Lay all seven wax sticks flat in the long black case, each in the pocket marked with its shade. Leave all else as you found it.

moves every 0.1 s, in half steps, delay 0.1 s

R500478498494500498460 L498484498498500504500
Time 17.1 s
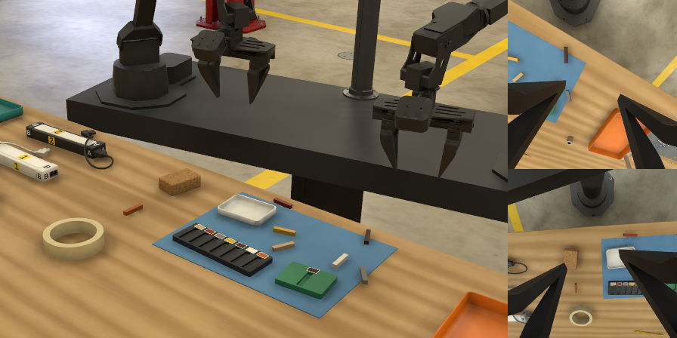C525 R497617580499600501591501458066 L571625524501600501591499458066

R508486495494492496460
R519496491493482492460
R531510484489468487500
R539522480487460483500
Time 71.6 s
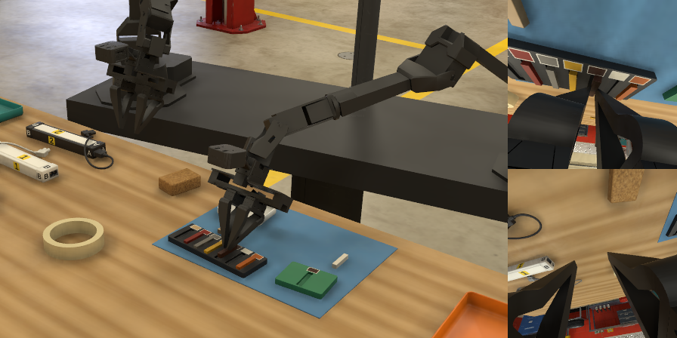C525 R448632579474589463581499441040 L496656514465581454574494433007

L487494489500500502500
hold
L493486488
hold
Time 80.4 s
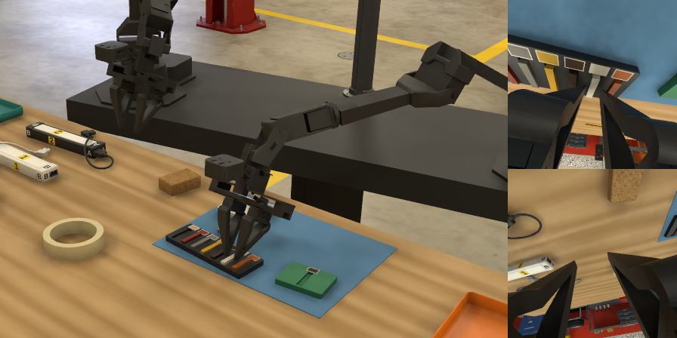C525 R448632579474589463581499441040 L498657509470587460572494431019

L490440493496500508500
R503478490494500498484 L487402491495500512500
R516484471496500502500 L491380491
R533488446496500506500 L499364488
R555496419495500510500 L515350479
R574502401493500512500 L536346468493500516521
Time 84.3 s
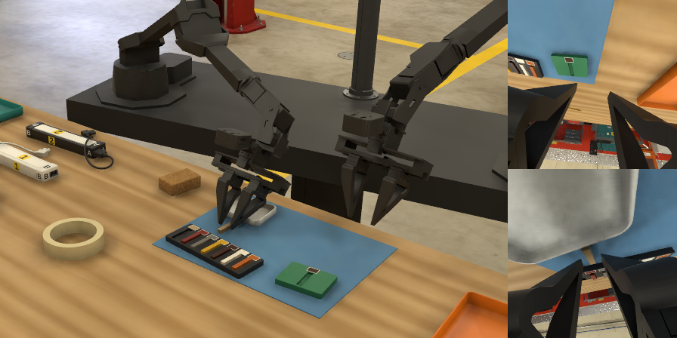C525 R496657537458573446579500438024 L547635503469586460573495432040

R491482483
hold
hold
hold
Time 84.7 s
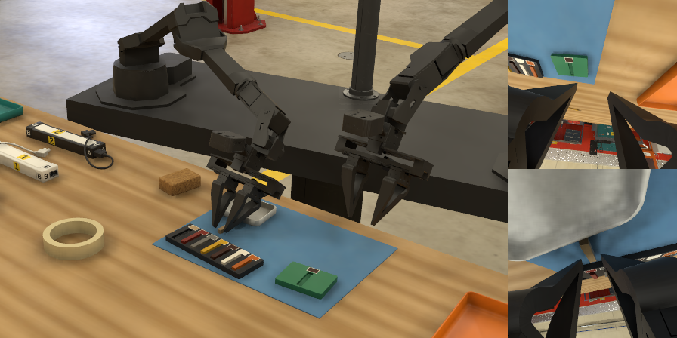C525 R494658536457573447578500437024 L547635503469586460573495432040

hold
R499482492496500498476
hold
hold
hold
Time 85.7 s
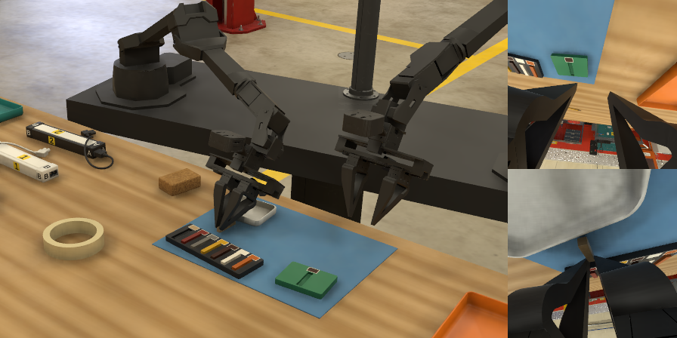C525 R494657535457573447578501437007 L547635503469586460573495432040

R438380468495500492500
R430418469498500494500
R436462474500500496500
R449486477500500496500
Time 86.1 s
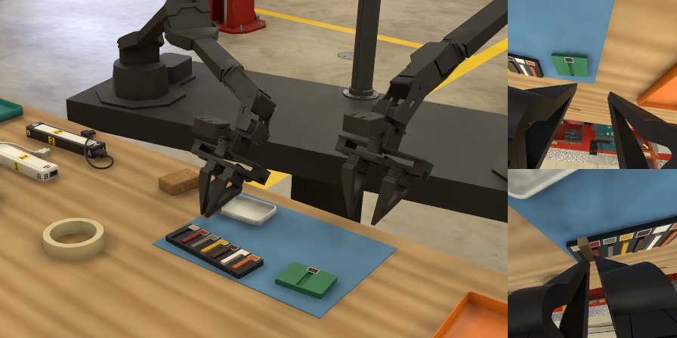C525 R486650533458575449578502438007 L547635503469586460573495432040

R463486476
R475486476
R485490479
R493492484
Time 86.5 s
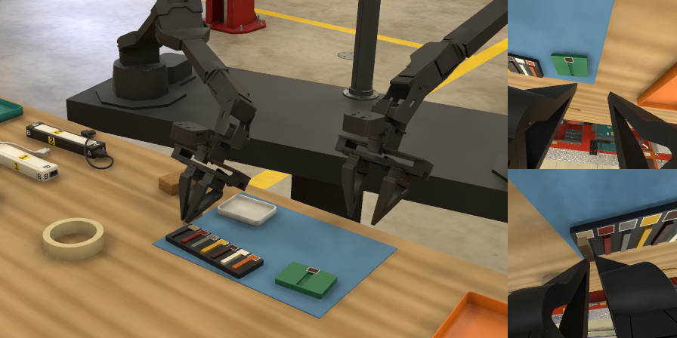C525 R479652530458576451578503438007 L547635503469586460573495432040

hold
R501486488
hold
hold
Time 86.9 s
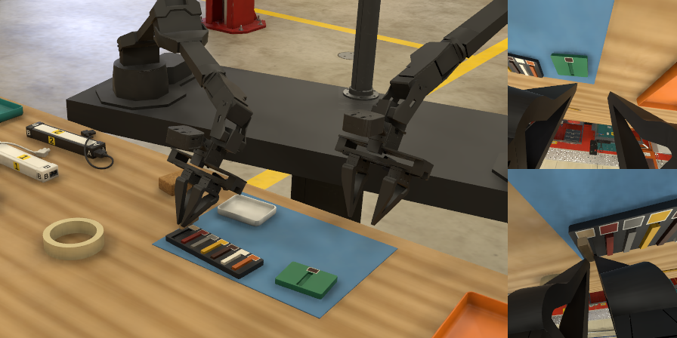C525 R478653529458577451578503438007 L547635503469586460573495432040

R498494494498498498500
R496504498500498498500
R496506496
R497500492
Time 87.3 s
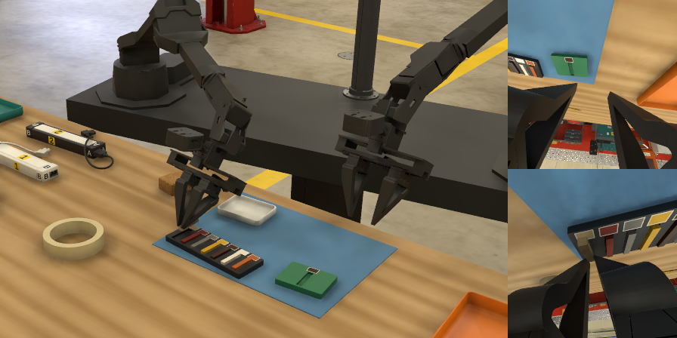C525 R478655529459577451578503438007 L547635503469586460573495432040

R497496488498500500500
R499490482
R495490482
R491486479
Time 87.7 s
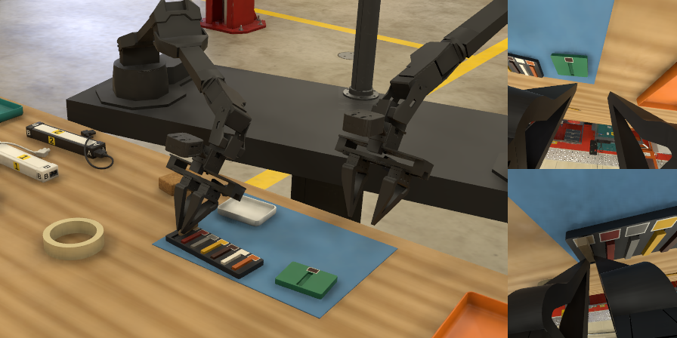C525 R478656528459577451579503438007 L547635503469586460573495432040

R491486483496500498500
hold
hold
hold
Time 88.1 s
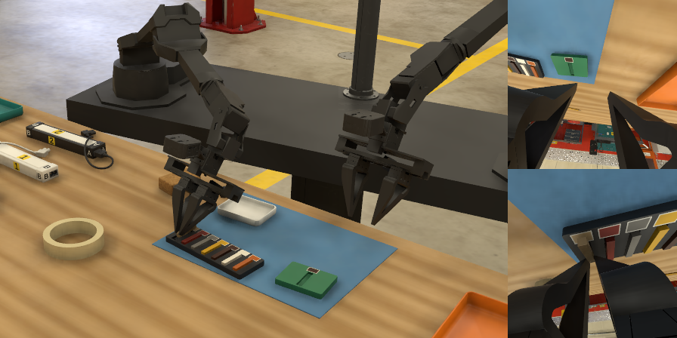C525 R477656527459577451579503438007 L547635503469586460573495432040

R497486492496500498512
hold
hold
hold
R500480494
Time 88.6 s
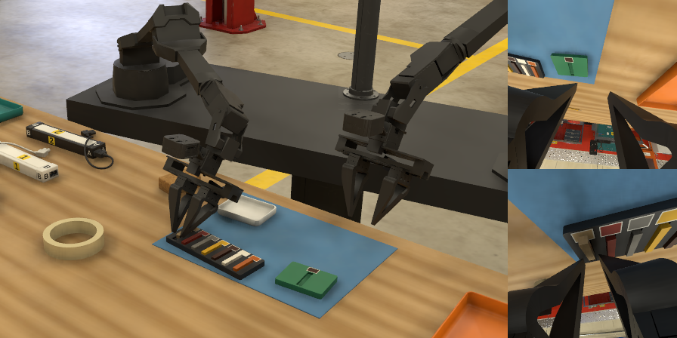C525 R477656527459577451579503438019 L547635503469586460573495432040

R501448490492500497500
R505412488488500495500
R507388490
R512366495
R520350501486498493500
R529348510485498491521
R537352520485496491500
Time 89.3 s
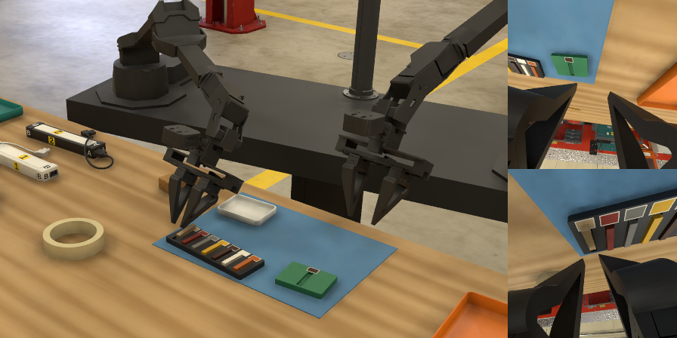C525 R477650528459577452579504438019 L547635503469586460573495432040

R540364531485496491500
R538378534
R534392532
R525408522
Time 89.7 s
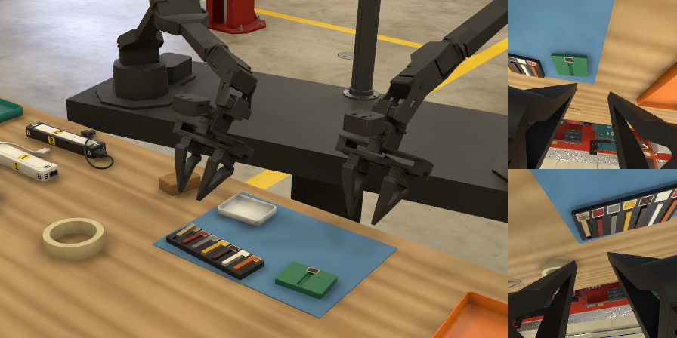C525 R482639532461577450580500439040 L547635503469586460573495432040

R513422511488498495500
hold
hold
R501458490490500495479
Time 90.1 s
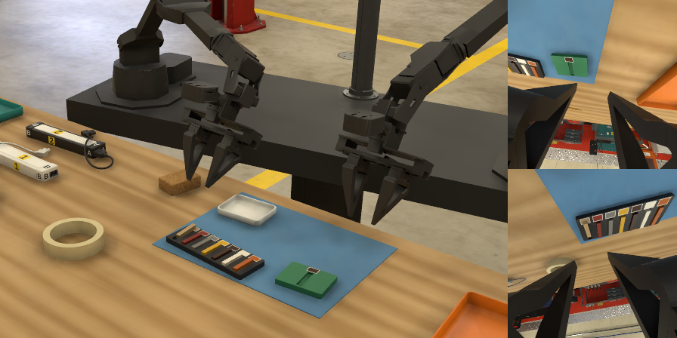C525 R484636536462577449580500440040 L547635503469586460573495432040

R497482484494502496500
R489508479
R482534475496506494500
R477552477498506494500
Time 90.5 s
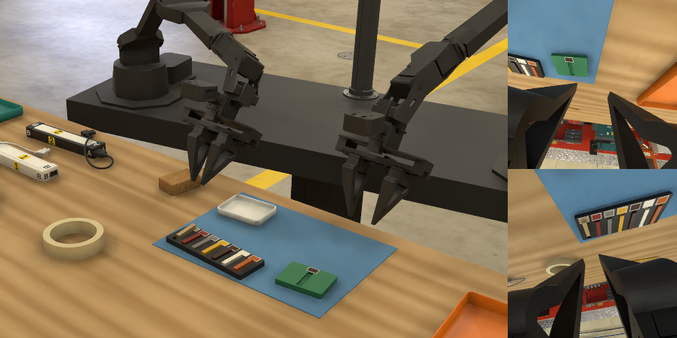C525 R484636535462577449580499440019 L547635503469586460573495432040

R479550477
R485538477496504496500
R489528477
R493516480496502498500
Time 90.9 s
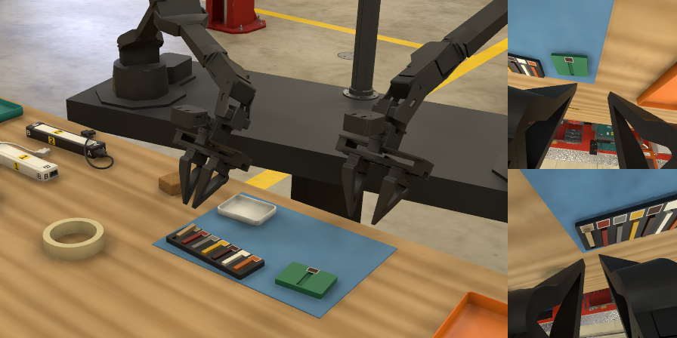C525 R481646533462579451578499438019 L547635503469586460573495432040

R495506482
hold
hold
hold
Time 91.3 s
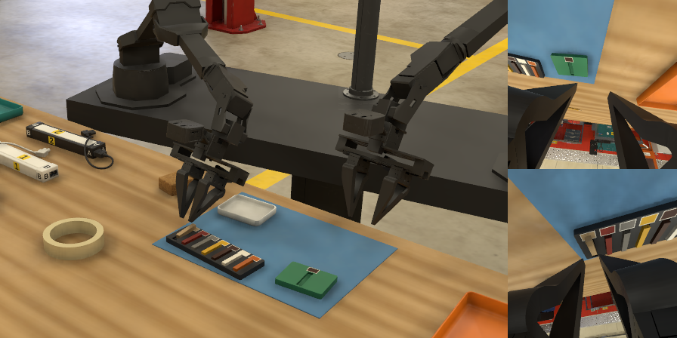C525 R479651531462579452578499437019 L547635503469586460573495432040

hold
R501488486
R499496484496498498500
R499500482
R499500482
